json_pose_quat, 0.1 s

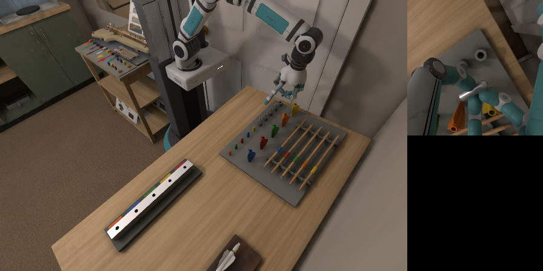R 602 125 99, -16 -2 -99, 98 14 -16, 10, tips 0 -13 133, 101 -33 138, 8 10 132, -8 11 133, -101 -33 138. Base. Camera 977 -563 718, -55 34 -76, 63 77 -11
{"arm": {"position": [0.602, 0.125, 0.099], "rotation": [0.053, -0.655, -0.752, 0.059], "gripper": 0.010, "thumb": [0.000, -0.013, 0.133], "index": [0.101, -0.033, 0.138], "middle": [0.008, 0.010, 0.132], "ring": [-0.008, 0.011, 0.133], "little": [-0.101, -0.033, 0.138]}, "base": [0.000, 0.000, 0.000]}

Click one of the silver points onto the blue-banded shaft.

{"arm": {"position": [0.551, 0.090, 0.085], "rotation": [0.054, -0.661, -0.746, 0.060], "gripper": 0.000, "thumb": [0.000, -0.011, 0.132], "index": [0.102, -0.034, 0.138], "middle": [0.008, 0.008, 0.132], "ring": [-0.008, 0.009, 0.133]}}
